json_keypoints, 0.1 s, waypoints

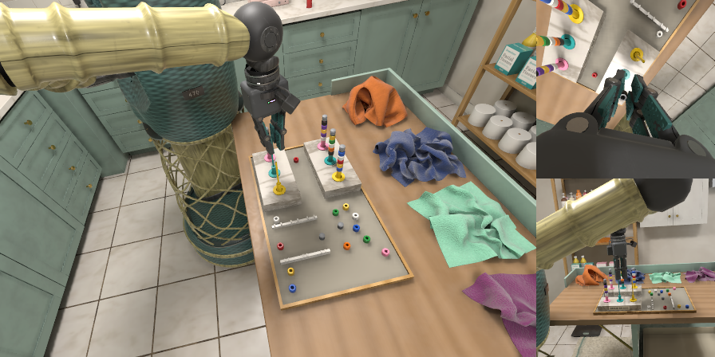R 495 105 984, 1 1 -100, 0 -100 -1, 14. Camera 933 -65 1383, -63 21 -75, 43 90 -11
{"arm": {"points": [494.5, 103.9, 1103.8, 495.5, 121.6, 984.0, 495.4, 88.1, 983.7]}}

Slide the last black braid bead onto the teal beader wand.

{"arm": {"points": [494.4, 104.2, 1077.6, 495.4, 115.3, 957.7, 495.3, 94.9, 957.6]}}
